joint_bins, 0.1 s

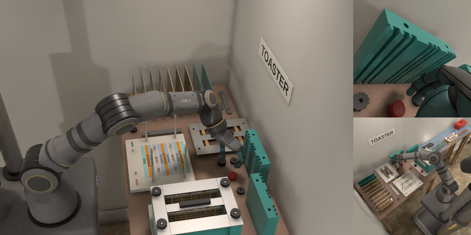R joints 7 46 37 80 -70 65 101, 599 70 65, 0 0 -100, 65 -76 0, 39, tips 13 13 104, 18 65 105, 3 65 105. Torso joints 531. Base. Camera 275 -780 1009, 13 75 -65, 99 -17 0

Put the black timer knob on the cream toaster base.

123 129 127 126 128 131 133 124 128 128 128 128 128 128 128 128 128 128 128 128 128
